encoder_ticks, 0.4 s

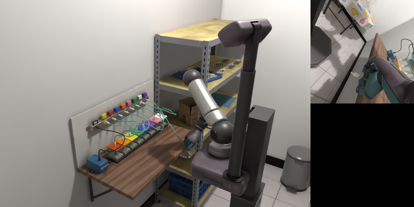R joints 31 59 -31 105 -116 -73 -21, 338 -225 857, 31 1 -95, 0 100 1, 11, tips 17 29 106, 18 65 107, 6 43 74, -10 41 66, -22 39 59. Torso joints 760. Base. Camera -328 1153 1854, 51 -76 -41, -83 -56 0
2404,2721,1699,3243,730,1221,1810,11,17,29,106,18,65,107,6,43,74,-10,41,66,-22,39,59,760,0,0,2048

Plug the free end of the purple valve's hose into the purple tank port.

2400,2765,1712,3223,746,1242,1820,11,17,29,106,18,65,107,6,43,73,-10,41,65,-21,39,60,760,0,0,2048
